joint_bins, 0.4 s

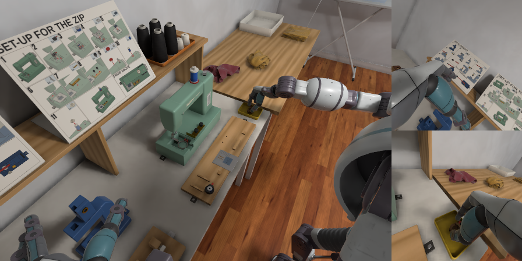R joints 27 50 -26 114 17 -68 81, 651 -332 42, 18 24 -95, 82 -58 1, 18, tips 21 31 153, 23 84 155, 8 54 93. L joints 5 25 67 139 58 -71 68, 420 598 455, 87 -37 -32, -42 -90 -9, 119, tips 21 13 152, 30 -130 154, 6 -130 154. Torso joints 513. Base. Camera 160 566 850, 50 -48 -72, -68 -73 1

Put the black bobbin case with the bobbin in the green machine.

131 131 132 135 134 120 126 38 128 128 128 128 128 128 128 128 128 128 128 128 128 128 128 128 255 128 128 128 128 128 128 128 128 128 128 128 128 128
